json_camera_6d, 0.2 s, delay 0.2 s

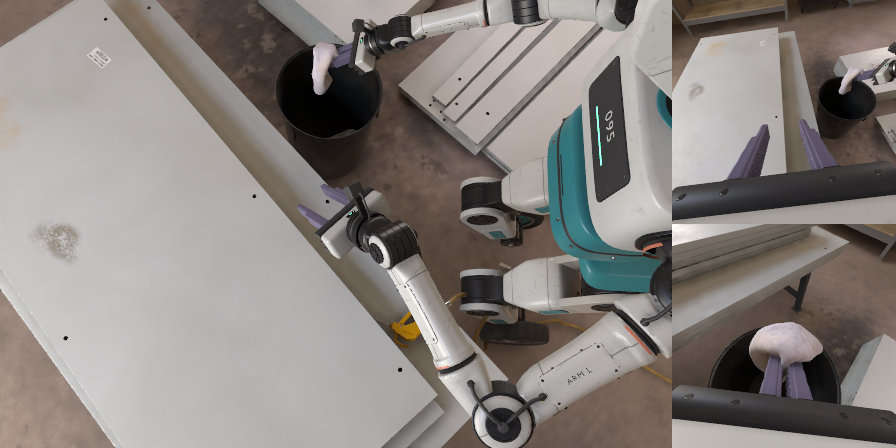R -27 -440 1484, -71 9 70, 17 -94 29, 6. L -39 -45 1059, -50 -30 81, 73 -65 21, 50. Camera 1827, 3 -29 -96
{"right": {"position": [-0.027, -0.440, 1.484], "rotation": [-0.682, -0.322, -0.657, 0.165, -0.943, 0.290], "gripper": 0.006}, "left": {"position": [-0.039, -0.045, 1.059], "rotation": [-0.461, -0.702, -0.543, 0.733, -0.645, 0.213], "gripper": 0.050}}

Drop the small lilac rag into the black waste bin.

{"right": {"position": [-0.028, -0.434, 1.516], "rotation": [-0.681, -0.320, -0.659, 0.167, -0.944, 0.286], "gripper": 0.004}, "left": {"position": [-0.040, -0.045, 1.059], "rotation": [-0.462, -0.702, -0.542, 0.733, -0.646, 0.212], "gripper": 0.050}}
